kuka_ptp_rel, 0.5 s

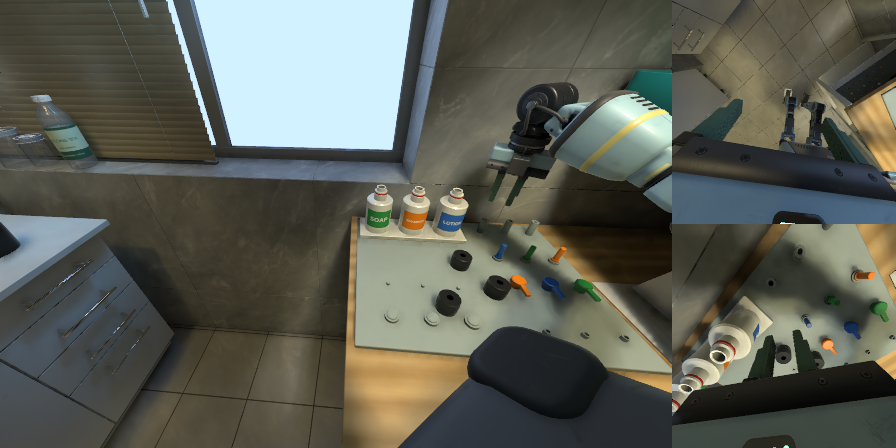R joints 146 86 -98 78 -92 106 -121, 411 -658 165, 0 -1 -100, -93 -37 0, 25. L joints 15 135 53 113 141 -94 53, 363 236 350, 0 0 -100, 0 -100 0, 110. Torso joints 341. Base. Head -33 36. Camera 209 -47 457, 68 -44 -59, -54 -84 0

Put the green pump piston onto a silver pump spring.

R: PTP_REL {A1 0.36, A2 13.97, A3 -1.96, A4 6.15, A5 -3.37, A6 -2.32, A7 -7.61}
L: PTP_REL {A1 0.04, A2 0.03, A3 0.04, A4 -0.20, A5 0.03, A6 -0.14, A7 -0.09}
SET_torso({t1 -1.1})
